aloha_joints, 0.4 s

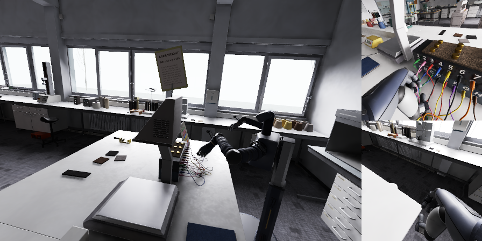R joints 135 88 -113 130 -107 84 -78, 459 -361 222, 30 37 -88, 64 -76 -10, 7, tips 17 32 106, 18 63 108, 6 43 74, -10 40 66, -22 39 60. L joints 127 76 -116 134 -119 98 -39, 464 369 178, 45 -14 -88, -19 -98 6, 7, tips 18 -31 107, 18 -63 108, 6 -43 74, -10 -40 66, -21 -39 59. Torso joints 719. Base. Camera -54 1428 761, 55 -79 -25, -81 -59 7
[2.211, 1.332, -2.031, 2.331, -2.082, 1.708, -0.680, 0.07, 0.018, -0.031, 0.107, 0.018, -0.063, 0.108, 0.006, -0.043, 0.074, -0.010, -0.040, 0.066, -0.021, -0.039, 0.059, 2.364, 1.535, -1.967, 2.269, -1.874, 1.458, -1.367, 0.07, 0.017, 0.032, 0.106, 0.018, 0.063, 0.108, 0.006, 0.043, 0.074, -0.010, 0.040, 0.066, -0.022, 0.039, 0.060, 0.719, 0.000, 0.000, 0.000]

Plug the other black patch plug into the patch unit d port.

[2.394, 1.453, -1.807, 2.306, -1.784, 1.692, -1.181, 0.07, 0.018, -0.031, 0.107, 0.018, -0.063, 0.108, 0.006, -0.044, 0.073, -0.010, -0.040, 0.066, -0.021, -0.039, 0.059, 2.364, 1.535, -1.967, 2.269, -1.875, 1.459, -1.366, 0.07, 0.017, 0.032, 0.106, 0.018, 0.062, 0.108, 0.006, 0.043, 0.074, -0.010, 0.040, 0.065, -0.021, 0.039, 0.060, 0.719, 0.000, 0.000, 0.000]
